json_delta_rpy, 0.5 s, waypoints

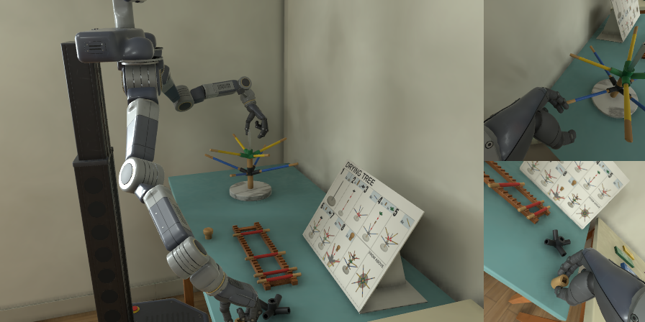R 278 -654 34, 0 -1 -100, 99 15 0, 19, tips 15 28 125, 24 61 126, 6 62 126, -10 40 66, -21 39 60. L 522 394 204, -31 -19 -93, -86 48 19, 43, tips 15 -18 125, 24 -76 125, 6 -76 125, -10 -40 66, -21 -39 60. Base. Camera 158 -1484 718, 15 94 -32, 99 -17 -3

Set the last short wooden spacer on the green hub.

{"right": {"position": {"x": 0.0, "y": 0.2, "z": 4.8}, "grip": 0.02, "thumb": {"thumb_x": 1.0, "thumb_y": 12.0, "thumb_z": -3.0}, "index": {"index_x": -1.0, "index_y": -6.2, "index_z": -2.3}, "middle": {"middle_x": 0.1, "middle_y": -5.9, "middle_z": -2.4}, "ring": {"ring_x": 0.0, "ring_y": 0.0, "ring_z": -5.2}, "little": {"little_x": 1.1, "little_y": 1.1, "little_z": -4.8}}, "left": {"position": {"x": -0.1, "y": -0.1, "z": 0.1}, "rotation": {"roll": -0.1, "pitch": 0.0, "yaw": 0.0}, "thumb": {"thumb_x": 0.1, "thumb_y": -0.1, "thumb_z": 0.0}, "index": {"index_x": 0.0, "index_y": -0.2, "index_z": 0.0}, "middle": {"middle_x": 0.0, "middle_y": -0.1, "middle_z": 0.0}, "ring": {"ring_x": 0.0, "ring_y": 0.0, "ring_z": 0.1}, "little": {"little_x": -0.4, "little_y": -0.1, "little_z": -0.7}}, "base": {"forward": 0.1, "left": 0.0, "turn_left": 0.0}}
